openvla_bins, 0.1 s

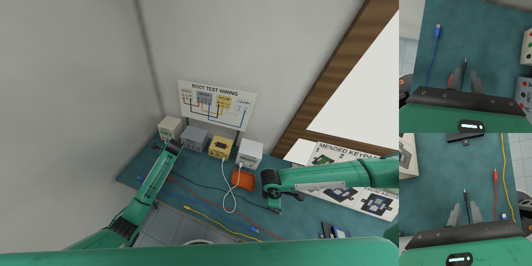R 363 341 631, 40 74 54, -35 66 -66, 25. L -200 180 790, -38 53 76, 38 -66 65, 25. Base. Camera 776, 0 -71 -70

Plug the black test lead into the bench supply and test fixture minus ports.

130 133 132 128 129 129 57 127 133 134 128 128 128 57 128 128 128
